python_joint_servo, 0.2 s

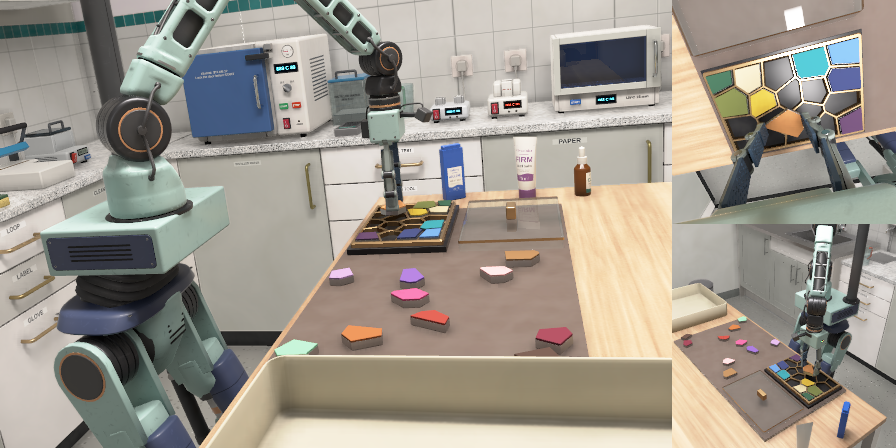R joints -43 34 0 102 0 44 41, 392 342 84, 0 0 -100, 4 -100 0, 59. Torso joints 417. Base. Camera 683 -1064 447, -28 92 -27, 96 25 -12
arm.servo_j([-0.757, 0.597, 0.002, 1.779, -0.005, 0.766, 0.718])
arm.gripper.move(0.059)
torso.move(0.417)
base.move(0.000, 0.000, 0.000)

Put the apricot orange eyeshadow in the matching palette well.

arm.servo_j([-0.784, 0.622, -0.012, 1.748, 0.019, 0.764, 0.803])
arm.gripper.move(0.057)
